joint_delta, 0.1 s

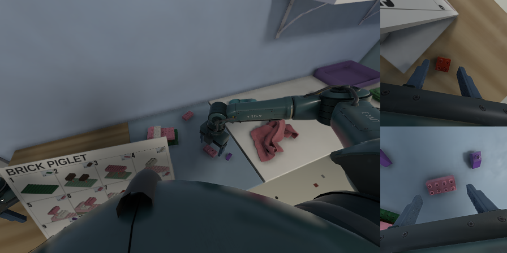R joints 68 46 -98 103 -112 71 121, 411 -200 817, 0 0 -100, -86 -51 0, 88. L joints 71 78 -105 90 97 -68 -141, 331 457 820, -22 -14 -97, -50 86 -1, 55. Torso joints 443. Base. Head -15 50. Camera 104 -20 1367, 62 -17 -77, -26 -97 0

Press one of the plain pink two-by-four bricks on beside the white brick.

L500498500497502498499500 B500500500 E501499
